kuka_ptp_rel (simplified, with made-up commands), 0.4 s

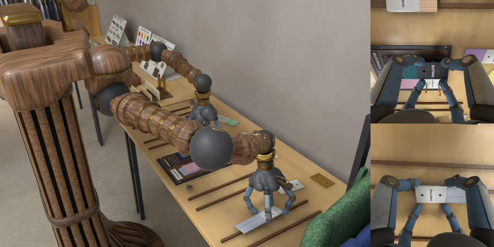R joints 82 93 -117 113 70 -72 -98, 519 -585 27, 0 -24 -97, -71 69 -17, 91, tips 0 -56 178, 55 0 179, 0 55 178, -54 0 178. L joints 16 83 -98 108 80 -85 -44, 542 -93 94, 1 0 -100, 74 68 1, 67, tips 0 43 178, 43 4 178, -3 -43 178, -43 -3 178. Torso joints 346. Base. Camera -183 -1224 928, 42 76 -49, 86 -50 -4

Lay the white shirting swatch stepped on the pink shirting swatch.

R: GRIP(72.0)
R: SET_thumb({thumb_x 0.0, thumb_y 9.4, thumb_z 0.1})
R: SET_index({index_x -9.6, index_y 0.0, index_z 0.0})
R: SET_middle({middle_x 0.0, middle_y -10.0, middle_z -0.5})
R: SET_ring({ring_x 11.0, ring_y -0.3, ring_z -0.5})
L: PTP_REL {A1 -2.28, A2 -0.08, A3 -1.02, A4 -2.40, A5 0.45, A6 -1.66, A7 -0.49}
L: GRIP(51.9)
